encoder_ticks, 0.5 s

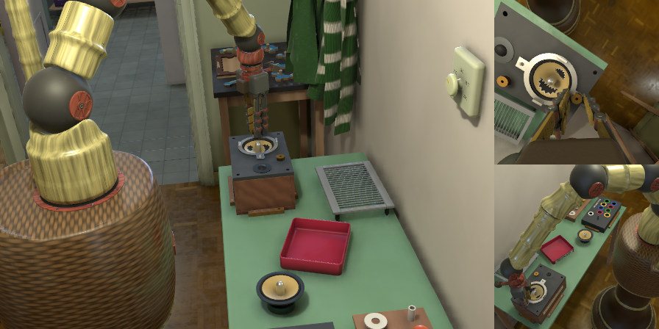R joints -45 42 27 71 0 39 -161, 506 480 155, 0 0 -100, -45 90 0, 31. Torso joints 371. Base. Camera 187 -1089 956, 15 85 -50, 97 -22 -7
1534,2526,2357,2858,2050,2496,211,31,371,0,0,2048

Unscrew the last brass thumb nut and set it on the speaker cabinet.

1534,2525,2359,2858,2053,2495,958,31,371,0,0,2048
